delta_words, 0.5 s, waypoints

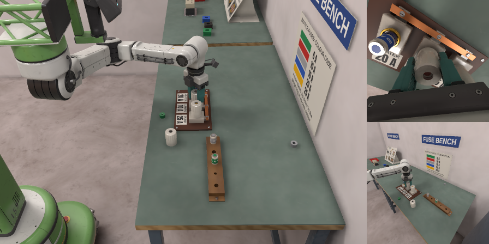R 22 808 1091, 0 100 0, 65 0 -76, 43. Base. Camera 871, -2 65 76, 100 4 0

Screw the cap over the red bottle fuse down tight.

R right 0 ccw 2 close 13 B500500500
